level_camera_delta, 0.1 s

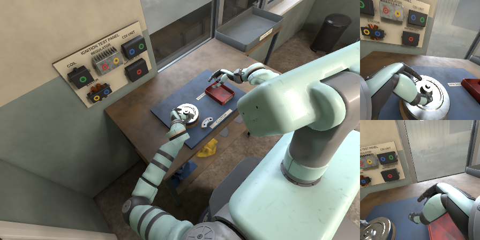R 97 624 633, -79 57 -20, -25 0 97, 20, tips 12 17 104, 13 62 105, 5 37 62. L -42 691 518, 52 57 63, 78 -1 -63, 27, tips 13 -12 104, 13 -66 105, 5 -37 63. Base. Camera 1529, -7 82 57, 100 9 0

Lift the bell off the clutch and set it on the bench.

R500500500500500500501t500500500i500500500m500499500 L506508507500500500501t500501500i500500500m500500500
